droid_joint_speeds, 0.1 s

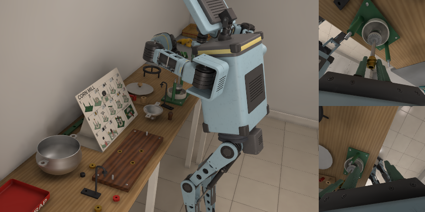R joints 128 72 -101 130 100 -92 99, 357 -317 232, 0 1 -100, -67 -74 0, 71. L joints 112 -4 -96 74 -61 71 -63, 400 -161 192, -33 -32 -89, 70 -71 0, 27. Torso joints 467. Base. Camera -611 1661 1020, 47 -75 -47, -82 -57 10

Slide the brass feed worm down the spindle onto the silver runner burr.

[0.02, 0.00, 0.01, 0.00, 0.01, -0.01, 0.00, 0.35, 0.00, -0.01, -0.10, 0.00, 0.04, -0.09, -0.04, 0.99, -0.004, 0.000, 0.000, 0.00]
